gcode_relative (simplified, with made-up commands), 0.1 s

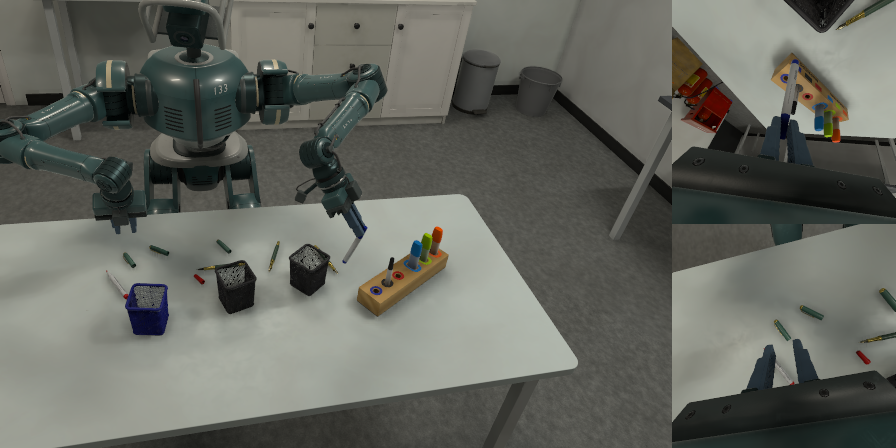R 403 -192 134, -32 -2 -95, -3 100 -1, 25. L 570 341 216, 32 48 -82, -88 48 -7, 11. Base. Camera 1542 -18 1045, -75 23 -62, 23 97 9

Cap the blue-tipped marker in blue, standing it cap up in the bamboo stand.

T2 G91 G1 X10.2 Y12.9 Z-7.9 A4.9 B-1.6 C0.5 S7.3
